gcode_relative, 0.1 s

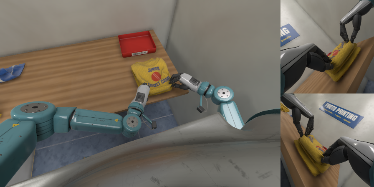R 386 -282 72, 54 34 -77, 66 40 64, 0, tips 17 36 126, 22 51 126, 8 50 125. L 386 -138 70, 53 -34 -77, -66 41 -63, 0, tips 17 -37 126, 22 -52 126, 7 -51 126. Base. Head -18 61. Camera 122 -20 566, 45 -15 -88, -31 -95 0

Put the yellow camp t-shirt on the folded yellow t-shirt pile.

T1 M100 (thumb) -1.5 -13.7 7.5
T1 M100 (index) 1.6 11.5 5.5
T1 M100 (middle) -0.2 8.4 2.9
T2 M100 (thumb) -1.9 13.4 7.3
T2 M100 (index) 1.7 -11.8 5.6
T2 M100 (middle) -0.1 -8.9 2.8
